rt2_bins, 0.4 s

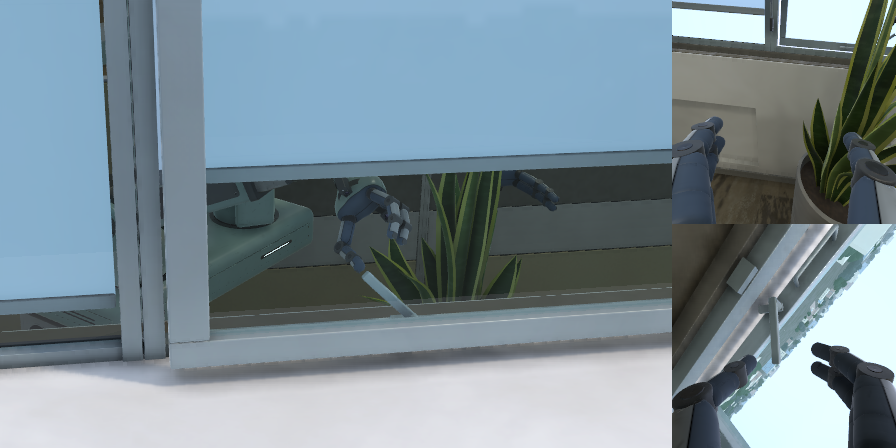R 634 -248 1091, 70 -62 -34, 63 32 71, 59, tips 0 -39 146, 12 37 146, -12 37 146. L 549 470 902, 74 -64 -23, -65 -76 3, 126, tips 0 75 145, 12 -74 147, -12 -74 147. Camera 1417 -1555 1808, -50 76 -41, 83 56 3

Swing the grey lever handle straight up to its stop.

0 133 119 121 128 129 125 181 128 138 128 128 118 128 128 118 128 128 128 128 128 128 128 0 128 128 128 128 128 128 128 128 128
